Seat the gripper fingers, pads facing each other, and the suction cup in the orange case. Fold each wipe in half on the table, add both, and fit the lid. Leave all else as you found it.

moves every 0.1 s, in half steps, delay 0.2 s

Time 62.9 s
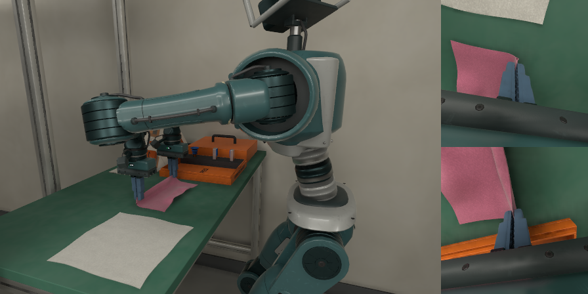C514 R455595504500600501407500536003e510526554 L435594453500600500406500535002e448521381

R497504501 L495504502
hold
hold
R496500500500500500527 L496500500500500500528
R490500503 L490500503
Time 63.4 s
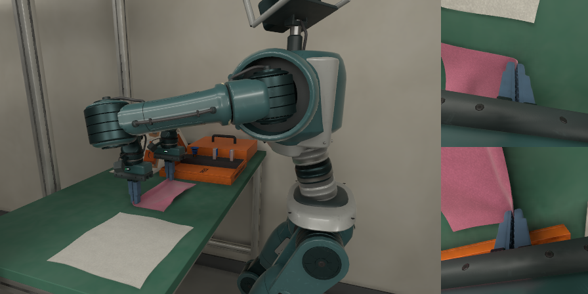C514 R453598505500600500407500536003e509527552 L433597454500600500406500535002e448523383

R488498504 L487498506
R487496506 L487496506
R487490506 L487490506
R488484504 L490484504
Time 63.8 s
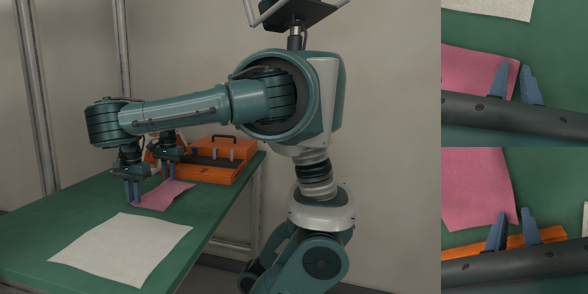C514 R451598506500600500407500536026e509527552 L431596455500600500406500535023e448523384

R493488501 L494488504
hold
L500500500
hold
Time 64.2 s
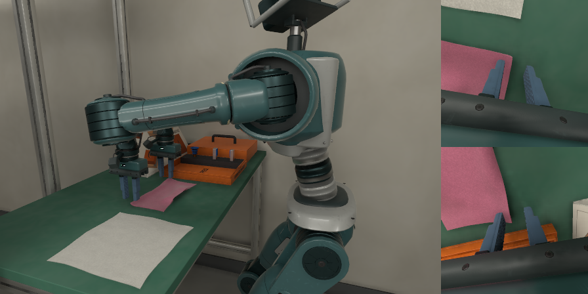C514 R449595506500600500407500536030e508526551 L429594456500600500406500535030e447522385

R501496498500500500512 L500496496500500500512
R502474479e491484496 L500476478
R503454456e481476488 L503456456
R504462424e469484470 L504462426e506470425
R506480403 L506480403
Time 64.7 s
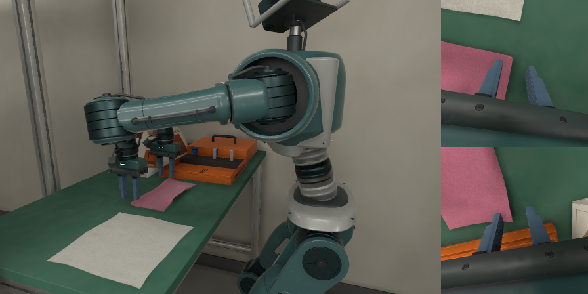C514 R449593505500600500407500536040e507525551 L429592454500600500407500536040e447521383

R506492393 L506492393
R506496393 L506496393
R507498395 L508496393
R505496395498498499500 L508496393
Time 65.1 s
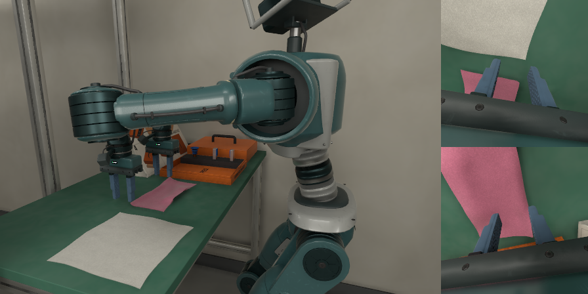C514 R450587486499600500407499536042e499523542 L430586435500600501407500535042e451516364

R506496393e464498423 L505496395
R508496393 L506496393500498500500
R507496395500500500500 L505496395
R505496395 L505496395
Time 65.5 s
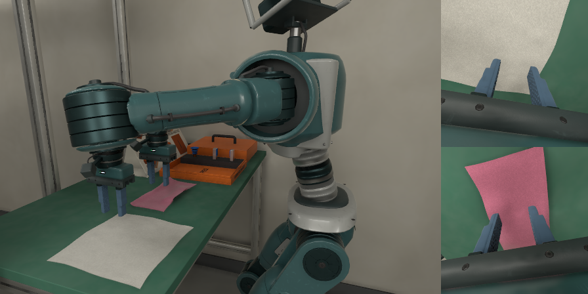C514 R451587462500600500406500535042e490524526 L432585412500600500407500536042e461515344

R505496395 L505496395
R508496400 L508496400
R506498421 L506498421
R502498447 L503500445
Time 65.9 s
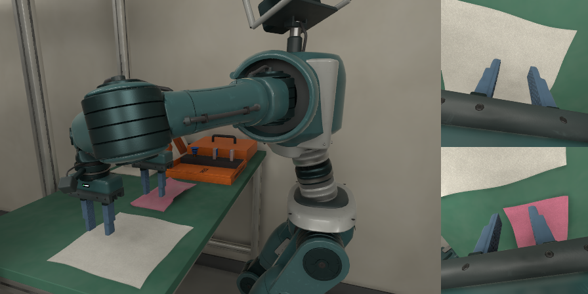C514 R452586439500600500406500535042e485525507 L433584388500600501406499535042e476514328

R500500474500500500500 L500500472
R501500492
hold
hold
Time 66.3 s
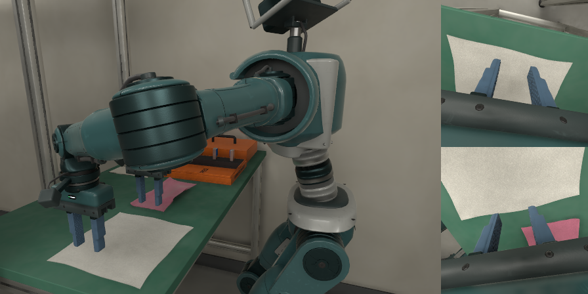C514 R453585427500600500406500535042e485525494 L434584375500600501406499535042e484513322

hold
hold
R500526506 L500526504
R497552512e504520506 L501550509
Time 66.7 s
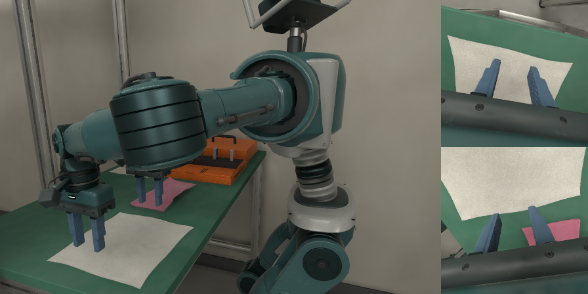C514 R453585427500600500406500535042e485525494 L434584375500600500406500535042e484513322

R497560512e506524507 L501558509498500499500
R500550506e504520500 L500552504
R502538501e505518498 L502540501
R501526498 L502526501
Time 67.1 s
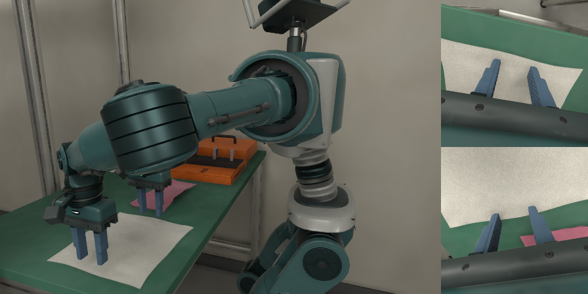C514 R453595429500600500406500535042e486529495 L434594377500600500406500535042e482515324

R498512499 L500512500
R500506500 L500506500
hold
hold
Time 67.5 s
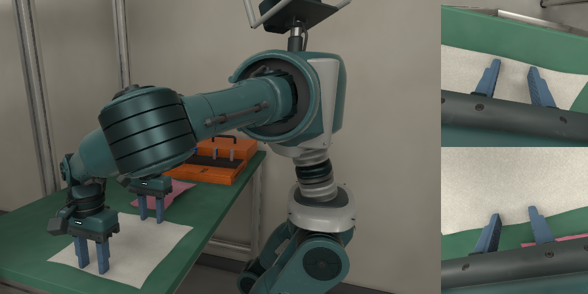C514 R453599429499600500406499535042e486531495 L434598377499600500406500535042e480516325

R499506502498500499491 L499506502501500498490
R499506502498500499490 L501506503501500498490
R501506503501500498490 L503506503501500498490
R503506503501500498490 L504506501501500498490
R503506503501500498490 L503506503501500498490
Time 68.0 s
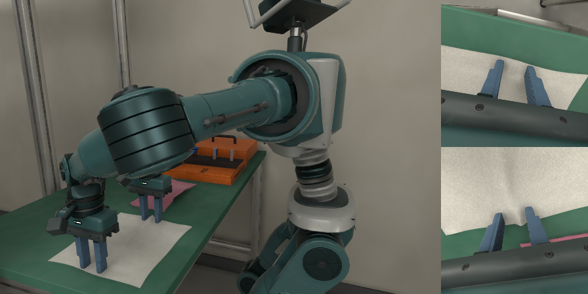C514 R452599429499600500406499535029e486532495 L434598377499600500406499535032e480516325

R502506505500500500490 L503506503498500499490
R502506505500500500490 L505506504499500497490
R502506505501500498493 L505506504501500498493
R502506505501500498495 L503504503501500498494
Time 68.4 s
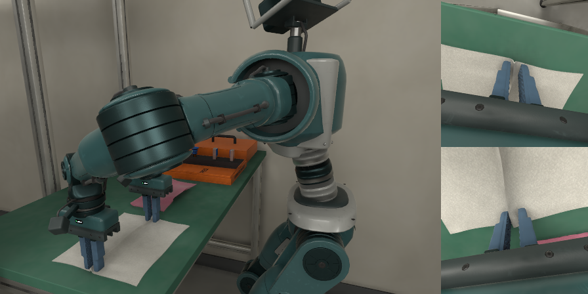C514 R453599429499600500406499534010e486532496 L434598378499600499406499534011e480516325

R502506505 L503504503
R503504503 L501502503
R503498503 L501496503
R503488503 L502484501
